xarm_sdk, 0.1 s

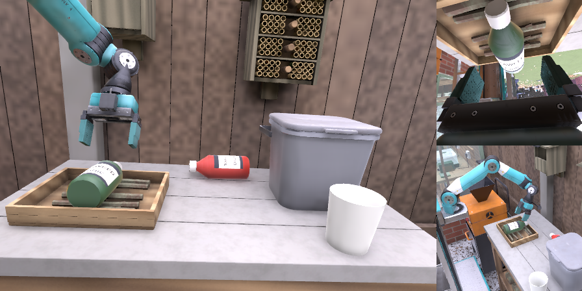R 624 -333 131, -51 1 -86, -1 -100 0, 94. Camera 62 -542 284, 96 -6 -26, -5 -100 7
arm.set_servo_cartesian([623.6, -332.8, 131.5, -179.9, 30.5, -0.4])
arm.set_gripper_position(850)

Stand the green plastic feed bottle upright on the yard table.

arm.set_servo_cartesian([627.7, -333.2, 123.2, -179.8, 31.5, -0.6])
